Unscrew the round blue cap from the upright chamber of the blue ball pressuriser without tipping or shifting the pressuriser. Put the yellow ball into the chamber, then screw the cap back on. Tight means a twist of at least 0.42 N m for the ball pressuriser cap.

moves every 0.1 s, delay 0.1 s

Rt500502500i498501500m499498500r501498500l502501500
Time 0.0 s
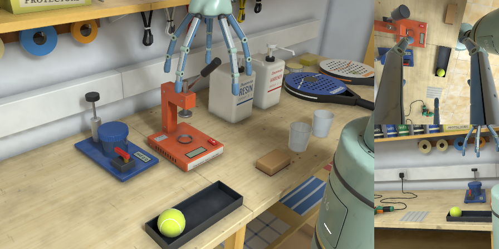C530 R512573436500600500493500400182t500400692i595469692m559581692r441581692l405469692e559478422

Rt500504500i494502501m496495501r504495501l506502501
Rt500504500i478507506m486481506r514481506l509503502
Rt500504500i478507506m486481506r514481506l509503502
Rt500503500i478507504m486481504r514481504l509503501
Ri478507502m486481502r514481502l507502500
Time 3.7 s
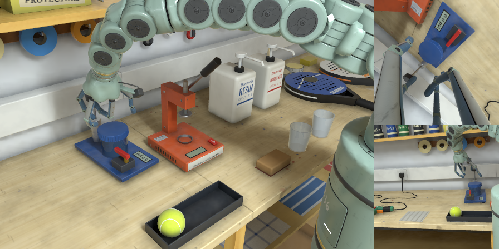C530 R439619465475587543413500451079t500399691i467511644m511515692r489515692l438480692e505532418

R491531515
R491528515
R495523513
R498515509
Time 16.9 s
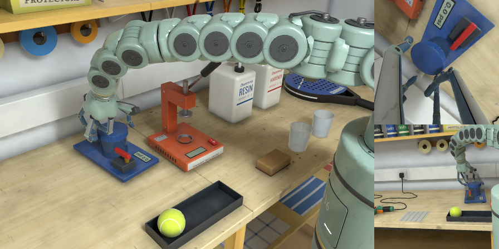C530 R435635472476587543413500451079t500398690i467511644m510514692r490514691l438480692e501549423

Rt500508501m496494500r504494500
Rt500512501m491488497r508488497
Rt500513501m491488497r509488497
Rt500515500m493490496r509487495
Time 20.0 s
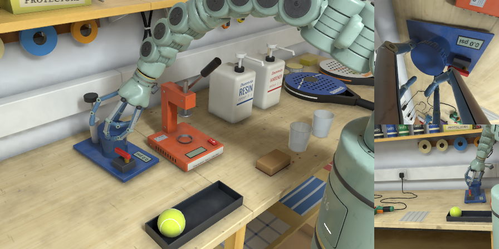C530 R445634467450587497505500400061t500411689i467511644m506508691r494509692l438480692e521535448

R507475490500504500500
R514477480500505500500
R522483468500506500500
R528489461500507499500
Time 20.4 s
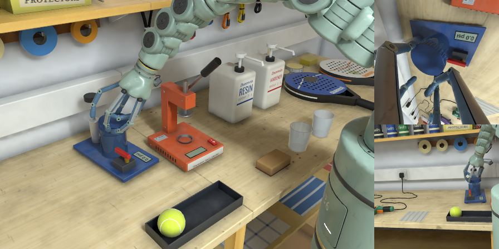C530 R448625463450586500500500400061t500411689i467511644m506508691r494509692l438480692e525525445

R531497458500507499500
R532504458500507499500
R531511459499507498500
R530518460499507498500
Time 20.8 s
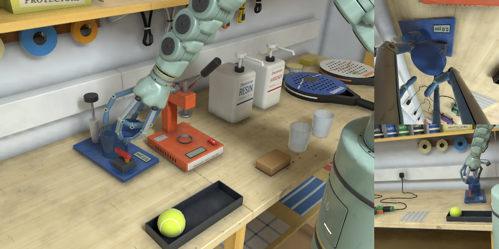C530 R461623447449586506490501401061t500411689i467511644m506508691r494509692l438480692e532514433

R527527464499507499500
R524536468500507499500
R517543476500507499500
R512548482500507499500e484539492
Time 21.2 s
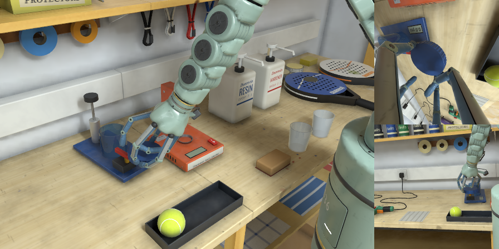C530 R472634432450586510479500402061t500411689i467511644m506508691r494509692l438480692e533518424

R505544490500507499500
R502537495500506499500
R500525498
R500515500501502501500e498516503
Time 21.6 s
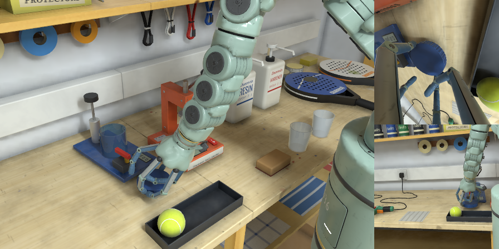C530 R476652427453587514470500405061t500411689i467511644m506508691r494509692l438480692e526533421

R500507500e501509503
Re501503501
hold
hold
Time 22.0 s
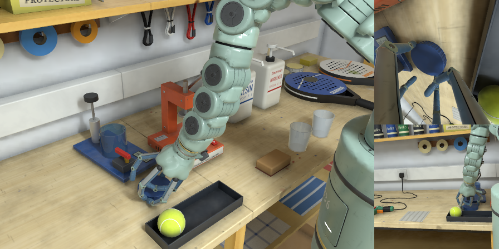C530 R476656427452586516468500405061t500411689i467511644m506508691r494509692l438480692e525538422

Rt500494500m505507500r495507500
Rt500497501m506508499r494508499
Rt500499502m505507499r495507499
Rt500496501m504506500r496506500
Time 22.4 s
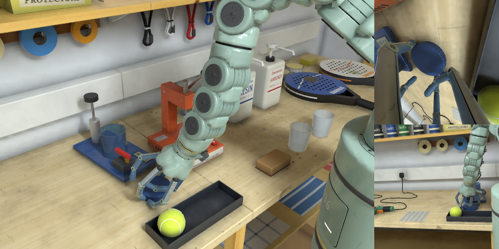C530 R476657427452586516468500405072t500407690i467511644m510514690r490514691l438480692e525538422

Rt500492499m500500501r500500501
Rt500490498m499498502r501498501
Rt500489497m497496503
Rt500491497m497496502
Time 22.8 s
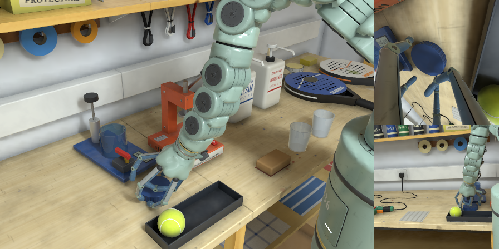C530 R476656427452586516468500405080t500396688i467511644m510513692r489515692l438480692e525538422

Rt500493498m498497501
Rm500499500
Rm502503499
Rm505506498
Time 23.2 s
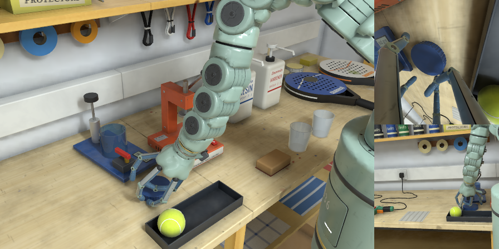C530 R476656427452586516468500405082t500389686i467511644m508510692r489515692l438480692e525538422

R499499500500500499500m504505498
R499490500499499497500m501502500
R499481500498498494500t500502501
R500474498497498492500t500505503
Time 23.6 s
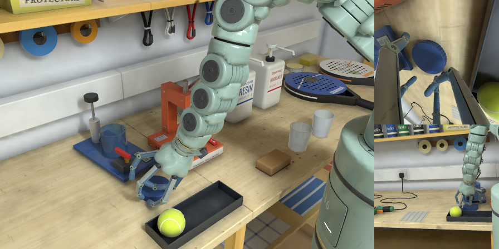C530 R475652427456588514470500405086t500390687i467511644m511515691r489515692l438480692e524532420

R502472493497498491500t500507503
R504471489497497490500
R508470481496497487500t500504501
R513471472495496485500
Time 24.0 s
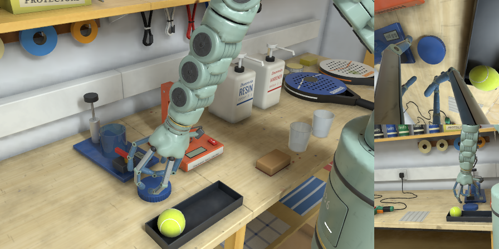C530 R477642423466593510473500404081t500397690i467511644m511515691r489515692l438480692e524522410

R517475466495496484500
R519479464496496484500
R518486463496496484500
R517493466496496485500
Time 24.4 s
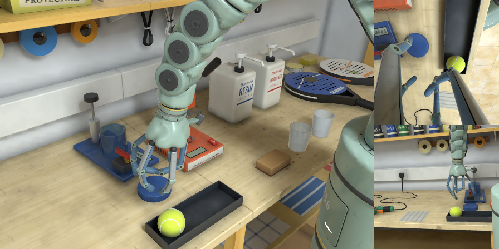C530 R486632406488599504479501402080t500398690i467511644m511515691r489515692l438480692e526513390

R512500476496497489500
R508506486497498492500
R503505493
R501503498
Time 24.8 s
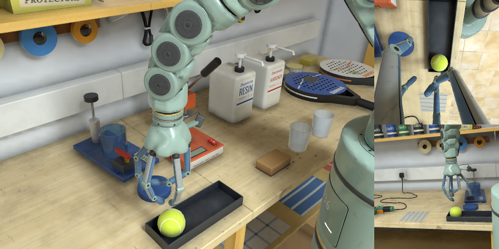C530 R490632399500600501482501402080t500398690i467511644m511515691r489515692l438480692e525514387

hold
hold
Rt500515502m507510500r493509500
Rt500516503m510514503r490513502
